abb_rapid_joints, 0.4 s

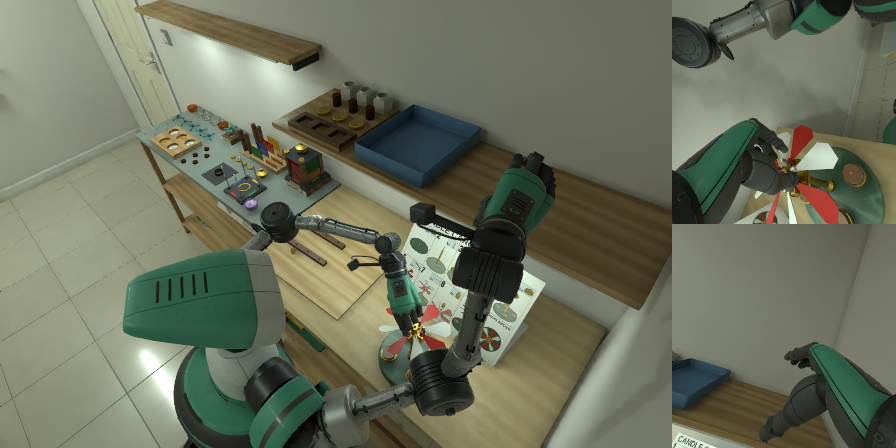R joints 122 32 -10 72 53 -100 21, 465 -303 711, 63 44 -64, 73 -5 68, 96, tips 15 -12 123, 21 106 124, 4 106 125, -13 107 122, -28 104 102. L joints 110 11 -90 81 135 -63 -67, 413 -167 212, 7 -21 -97, 60 79 -13, 21, tips 14 -23 127, 15 -74 128, 6 -43 88, -10 -40 66, -21 -39 60. Torso joints 226. Base. Camera -23 -514 1133, 43 58 -70, 75 -66 -9
T_ROB_R: MoveAbsJ [122.5,32.5,-10.1,72.3,53.0,-99.7,20.7], vmax, fine, tool0;
T_ROB_R: g_MoveTo 96.0;
T_ROB_R: Set_thumb [15.0,-12.0,123.1];
T_ROB_R: Set_index [21.1,105.7,124.2];
T_ROB_R: Set_middle [4.0,106.4,125.3];
T_ROB_R: Set_ring [-12.5,106.7,121.6];
T_ROB_R: Set_little [-28.2,104.4,102.2];
T_ROB_L: MoveAbsJ [110.1,10.8,-89.8,80.9,135.5,-63.0,-66.8], vmax, fine, tool0;
T_ROB_L: g_MoveTo 20.5;
T_ROB_L: Set_thumb [14.5,-23.2,126.7];
T_ROB_L: Set_index [15.5,-73.9,128.5];
T_ROB_L: Set_middle [5.9,-43.5,87.6];
T_ROB_L: Set_ring [-10.1,-40.1,65.7];
T_ROB_L: Set_little [-21.5,-38.9,59.7];
Set_torso [225.6];
Set_base [0.0,0.0,0.0];

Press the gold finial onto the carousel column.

T_ROB_R: Set_index [21.1,105.6,124.3];
T_ROB_R: Set_middle [3.9,106.3,125.3];
T_ROB_R: Set_ring [-12.6,106.7,121.6];
T_ROB_L: g_MoveTo 96.0;
T_ROB_L: Set_thumb [15.1,11.3,123.5];
T_ROB_L: Set_index [23.2,-105.5,124.6];
T_ROB_L: Set_middle [6.1,-106.0,125.6];
T_ROB_L: Set_ring [-10.2,-40.1,65.8];
T_ROB_L: Set_little [-21.2,-38.9,59.8];
Set_base [0.1,0.1,0.0];
